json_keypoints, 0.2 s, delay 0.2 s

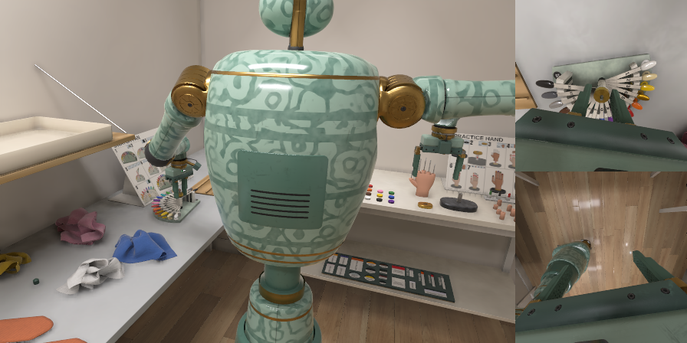R 319 -439 292, 0 0 -100, 0 -100 0, 110. L 469 473 76, 1 0 -100, -91 41 -1, 35. Base. Camera -836 -65 654, 93 16 -32, 17 -98 2
{"right": {"points": [319.0, -439.0, 412.1, 319.0, -374.0, 292.1, 318.9, -504.0, 292.1]}, "left": {"points": [468.0, 473.3, 196.4, 444.1, 484.7, 76.3, 493.8, 462.3, 76.6]}, "base": [0.0, 0.0, 0.000]}

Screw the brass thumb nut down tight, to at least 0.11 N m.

{"right": {"points": [319.0, -439.1, 412.0, 319.0, -374.0, 292.0, 318.9, -504.0, 292.0]}, "left": {"points": [469.1, 473.3, 196.6, 445.5, 460.2, 76.6, 493.5, 486.0, 76.7]}, "base": [0.0, 0.1, 0.000]}
